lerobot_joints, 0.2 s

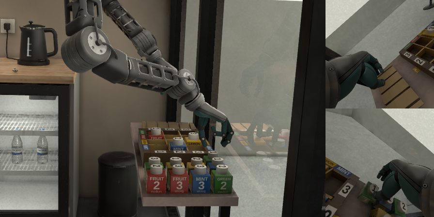R joints -1 37 -39 99 -6 -45 56, 453 -220 108, 8 0 -100, 100 0 8, 43, tips 15 18 124, 24 76 126, 6 76 126, -10 40 66. L joints 2 71 -55 119 0 -39 70, 355 290 165, 0 0 -100, -98 19 0, 20, tips 15 -29 124, 24 -64 125, 6 -64 125, -10 -40 66. Torso joints 610. Base. Camera 116 -1829 582, 10 97 -22, 99 -10 4
{"right_j1.pos": -0.9, "right_j2.pos": 36.5, "right_j3.pos": -38.7, "right_j4.pos": 98.6, "right_j5.pos": -6.2, "right_j6.pos": -45.2, "right_j7.pos": 55.5, "right_grip.pos": 45, "right_thumb_x.pos": 14.8, "right_thumb_y.pos": 17.8, "right_thumb_z.pos": 124.4, "right_index_x.pos": 24.0, "right_index_y.pos": 75.9, "right_index_z.pos": 125.7, "right_middle_x.pos": 6.2, "right_middle_y.pos": 76.2, "right_middle_z.pos": 125.8, "right_ring_x.pos": -9.8, "right_ring_y.pos": 40.2, "right_ring_z.pos": 65.9, "left_j1.pos": 2.5, "left_j2.pos": 71.0, "left_j3.pos": -55.4, "left_j4.pos": 119.2, "left_j5.pos": 0.3, "left_j6.pos": -38.7, "left_j7.pos": 70.4, "left_grip.pos": 21, "left_thumb_x.pos": 15.0, "left_thumb_y.pos": -29.3, "left_thumb_z.pos": 124.1, "left_index_x.pos": 24.0, "left_index_y.pos": -64.3, "left_index_z.pos": 125.2, "left_middle_x.pos": 5.9, "left_middle_y.pos": -64.5, "left_middle_z.pos": 124.9, "left_ring_x.pos": -9.9, "left_ring_y.pos": -40.1, "left_ring_z.pos": 65.8, "t1.pos": 610.3, "forward.pos": 0.0, "left.pos": 0.0, "turn_left.pos": 0.0}

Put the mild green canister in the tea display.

{"right_j1.pos": -1.0, "right_j2.pos": 35.9, "right_j3.pos": -38.7, "right_j4.pos": 97.5, "right_j5.pos": -7.0, "right_j6.pos": -44.2, "right_j7.pos": 55.9, "right_grip.pos": 45, "right_thumb_x.pos": 14.9, "right_thumb_y.pos": 17.5, "right_thumb_z.pos": 124.4, "right_index_x.pos": 24.0, "right_index_y.pos": 76.1, "right_index_z.pos": 125.7, "right_middle_x.pos": 6.1, "right_middle_y.pos": 76.3, "right_middle_z.pos": 125.8, "right_ring_x.pos": -9.8, "right_ring_y.pos": 40.4, "right_ring_z.pos": 65.7, "left_j1.pos": 2.5, "left_j2.pos": 70.9, "left_j3.pos": -55.4, "left_j4.pos": 119.2, "left_j5.pos": 0.3, "left_j6.pos": -38.7, "left_j7.pos": 70.4, "left_grip.pos": 21, "left_thumb_x.pos": 15.0, "left_thumb_y.pos": -29.4, "left_thumb_z.pos": 124.1, "left_index_x.pos": 24.0, "left_index_y.pos": -64.3, "left_index_z.pos": 125.2, "left_middle_x.pos": 5.4, "left_middle_y.pos": -64.6, "left_middle_z.pos": 124.9, "left_ring_x.pos": -9.9, "left_ring_y.pos": -40.1, "left_ring_z.pos": 65.9, "t1.pos": 610.3, "forward.pos": 0.0, "left.pos": 0.1, "turn_left.pos": 0.0}
